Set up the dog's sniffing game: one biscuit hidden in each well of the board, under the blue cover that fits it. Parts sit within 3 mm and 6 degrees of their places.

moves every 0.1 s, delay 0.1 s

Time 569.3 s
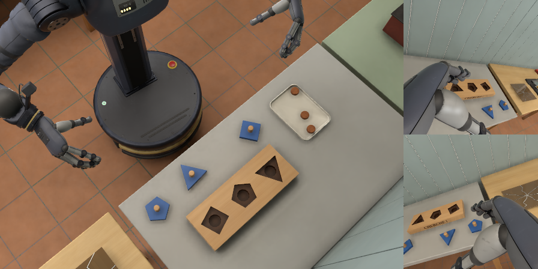C569 R424748342578558521527499404096t515488623i521606624m504606625r487607622l472604602e327766399 L540725406429546446439499579096t515512623i521394624m504394625r487393622l472396602e560746520

hold
B505500494
B517500480
R500501498 B529499467
B532499463
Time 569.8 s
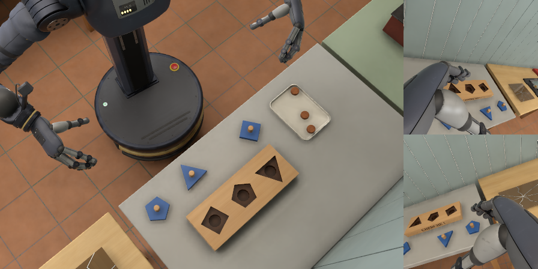C569 R421747340579558518523498403096t515488623i521606624m504606625r487607622l472604602e327766399 L539724399427545448442500581096t515512623i521394624m504394625r487393622l472396602e563746515

L501502495 B523499474
hold
R498496507
R499496507
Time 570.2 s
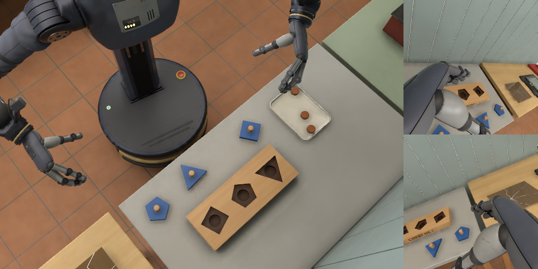C569 R417748333580558513517499401096t515488623i521606624m504606625r487607622l472604602e327766399 L538725384424546454448499585096t515512623i521394624m504394625r487393622l472396602e570746496

hold
hold
hold
hold
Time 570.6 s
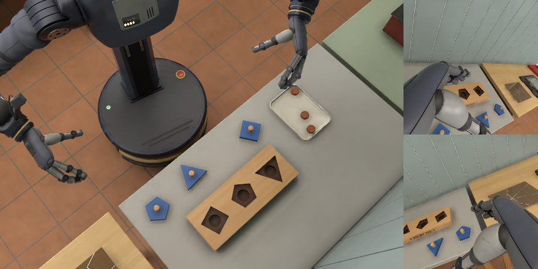C569 R417748332580558513517499401096t515488623i521606624m504606625r487607622l472604602e327766399 L539725384424546454447499585096t515512623i521394624m504394625r487393622l472396602e570746496

hold
hold
hold
hold
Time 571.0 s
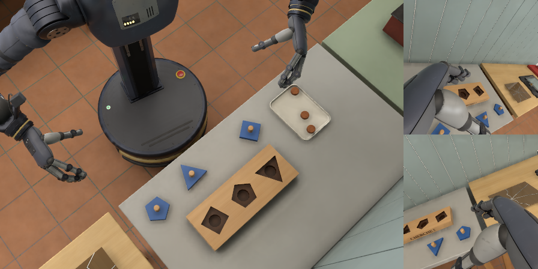C569 R417748333580558513517499401096t515488623i521606624m504606625r487607622l472604602e327766399 L539725384424546453447499585096t515512623i521394624m504394625r487393622l472396602e570746496

Li498500500m500513500r500505501
Li496500500m500539491r500528499l501515506
Li495500500m501556468r501560478l505546502
Lm502545454r502558452l507562477
